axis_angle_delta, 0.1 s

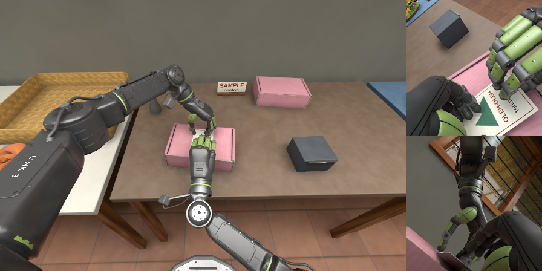R 479 10 104, 90 -12 -42, 43 6 90, 24, tips 15 26 124, 21 65 125, 4 65 125, -13 65 122, -28 67 109. L 551 12 93, -10 7 -99, 13 99 6, 31, tips 15 -24 124, 21 -71 126, 4 -68 124, -12 -71 122, -27 -73 109. Base. Head 0 49. Camera 99 1 592, 66 0 -75, 0 -100 0

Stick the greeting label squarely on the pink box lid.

right position: -1.0 0.1 0.1; rotation: -0.10 0.90 0.42 0.2; gripper: 2.2; thumb: -0.2 0.2 0.0; index: 0.0 0.1 0.0; middle: 0.0 0.0 0.0; ring: 0.0 0.0 0.0; little: 0.0 0.0 0.0
left position: 0.0 0.2 -1.0; rotation: 0.95 0.30 0.11 1.1; gripper: 3.7; thumb: 0.0 0.0 0.0; index: 0.0 -0.1 0.0; middle: -0.1 -1.0 0.5; ring: 0.0 -0.3 0.1; little: 0.0 -0.1 0.0
